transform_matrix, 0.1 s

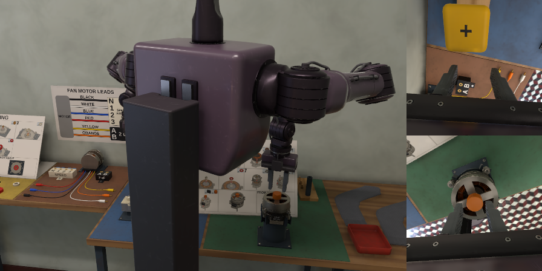R 417 -34 1006, 0 0 -100, 23 -97 0, 36. L 421 682 989, 0 -1 -100, -80 -59 0, 54. Base. Camera -643 -502 1606, 75 56 -35, 60 -80 0
right matrix: 0.974 0.227 -0.001 0.417 0.227 -0.974 -0.003 -0.034 -0.001 0.002 -1.000 1.006; gripper: 0.036
left matrix: 0.595 -0.804 -0.001 0.421 -0.804 -0.595 -0.005 0.682 0.003 0.004 -1.000 0.989; gripper: 0.054
base: 0.000 0.000 0.000

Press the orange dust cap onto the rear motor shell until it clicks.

right matrix: 0.974 0.226 -0.002 0.417 0.226 -0.974 -0.003 -0.034 -0.003 0.003 -1.000 1.042
left matrix: 0.595 -0.804 -0.001 0.421 -0.804 -0.595 -0.005 0.682 0.004 0.004 -1.000 0.989
